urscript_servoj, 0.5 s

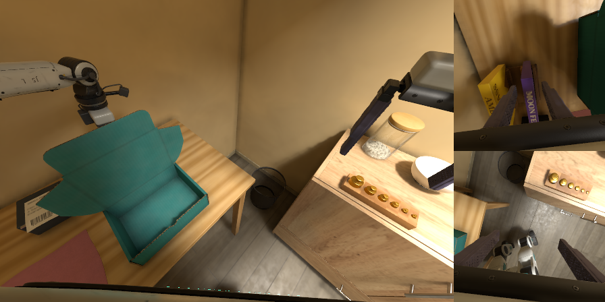R joints 112 65 -81 121 -66 109 -90, 340 -280 334, 0 0 -100, -50 -87 0, 128. L joints 104 48 -122 69 -76 81 -26, 522 425 136, -11 10 -99, -68 -74 0, 54. Torso joints 382. Base. Head 3 49. Camera 148 4 568, 66 3 -75, 5 -100 0
servoj([1.9581, 1.1413, -1.4152, 2.1091, -1.1554, 1.9085, -1.5668]) # right
rq_move(0) # right
servoj([1.8193, 0.8373, -2.1333, 1.2010, -1.3335, 1.4187, -0.4565]) # left
rq_move(147) # left
set_torso([0.382])
set_base([0.000, 0.000, 0.0000])
set_head([0.0509, 0.8505])

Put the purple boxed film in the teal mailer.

servoj([1.8193, 0.8378, -2.1332, 1.2012, -1.3340, 1.4176, -0.4565]) # left
rq_move(218) # left
set_base([0.000, 0.000, -0.0001])
